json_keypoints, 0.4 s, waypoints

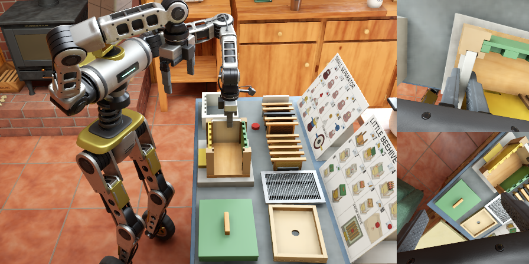R 393 -90 1307, 0 0 -100, 0 100 0, 110. L 408 205 963, 0 0 -100, 50 -86 0, 11. Base. Camera 963 -895 1877, -42 67 -61, 86 51 -4
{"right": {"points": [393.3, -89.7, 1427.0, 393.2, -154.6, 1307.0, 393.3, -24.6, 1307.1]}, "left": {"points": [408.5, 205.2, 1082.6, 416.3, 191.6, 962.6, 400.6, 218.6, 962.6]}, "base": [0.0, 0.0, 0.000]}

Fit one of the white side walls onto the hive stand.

{"right": {"points": [393.4, -89.6, 1427.1, 393.4, -154.6, 1307.0, 393.4, -24.6, 1307.1]}, "left": {"points": [408.7, 205.1, 1081.6, 421.6, 182.4, 961.6, 395.2, 227.7, 961.6]}, "base": [-0.2, 0.0, 0.000]}
